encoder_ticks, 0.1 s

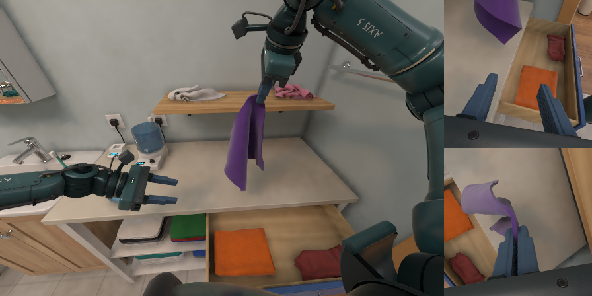R joints 119 53 -79 107 -84 105 -12, 449 -250 1301, 41 -4 -91, 82 -41 39, 3. L joints 104 42 -125 106 -5 30 -104, 422 17 1065, -7 -88 -46, -99 13 -10, 50. Torso joints 473. Base. Head -19 36. Camera 112 -28 1417, 77 -26 -58, -32 -95 0
3402,2656,1150,3261,1088,3247,1913,3,3235,2525,626,3259,1987,2394,869,50,473,0,0,2048,1833,2452

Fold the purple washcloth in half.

3424,2655,1122,3264,1097,3240,1987,2,3245,2534,617,3294,1993,2341,892,50,472,0,0,2048,1834,2452
